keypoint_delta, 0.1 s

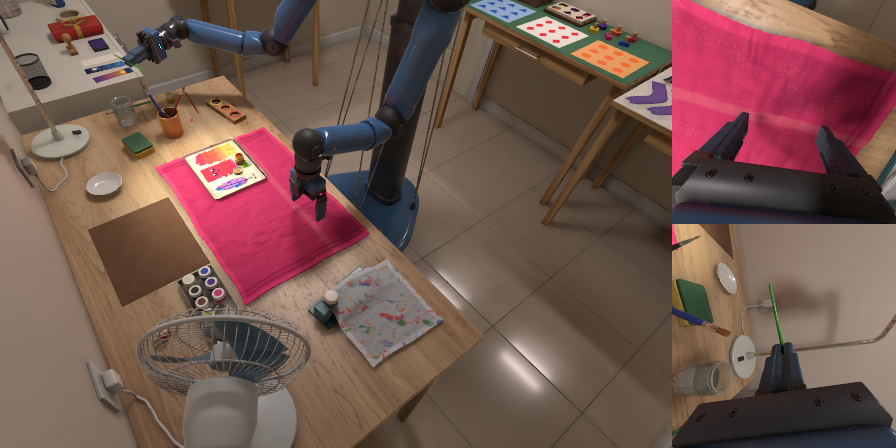R -617 675 1213, -53 11 -84, -7 -99 -9, 4. L -36 854 785, 0 100 0, 69 0 -73, 94. Base. Camera 1656, 4 76 64, 100 -5 0

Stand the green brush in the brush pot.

R508499499505496497511505495
